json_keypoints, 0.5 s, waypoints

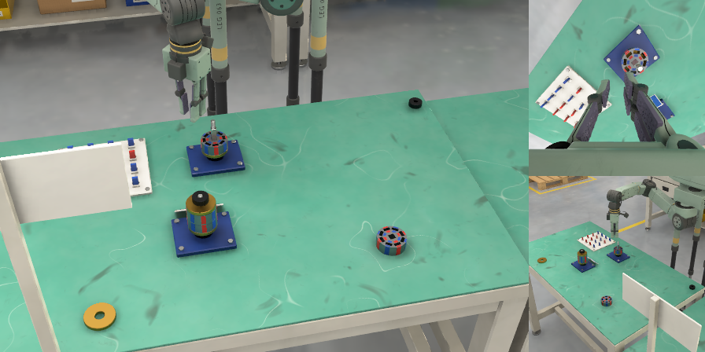R 550 -272 146, 0 0 -100, 67 74 0, 23. Base. Camera 1831 -388 1088, -73 16 -67, 21 98 0
{"arm": {"points": [549.9, -271.9, 266.4, 535.5, -288.4, 146.4, 564.4, -256.3, 146.3]}, "base": [0.0, 0.0, 0.000]}

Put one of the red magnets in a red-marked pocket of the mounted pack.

{"arm": {"points": [541.3, -310.1, 255.9, 519.9, -314.5, 136.0, 562.1, -305.4, 135.9]}, "base": [-0.2, 0.1, 0.000]}
